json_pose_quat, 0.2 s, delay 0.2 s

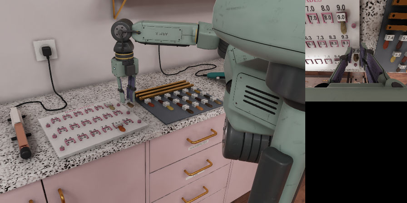R 734 11 74, -2 0 -100, -3 -100 0, 21. Base. Camera 0 416 476, 73 -52 -45, -58 -82 1
{"arm": {"position": [0.734, 0.011, 0.074], "rotation": [0.000, -1.000, 0.017, 0.009], "gripper": 0.021}, "base": [0.000, 0.000, 0.000]}

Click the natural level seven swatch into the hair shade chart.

{"arm": {"position": [0.791, 0.094, 0.072], "rotation": [0.000, -1.000, 0.010, 0.004], "gripper": 0.012}}
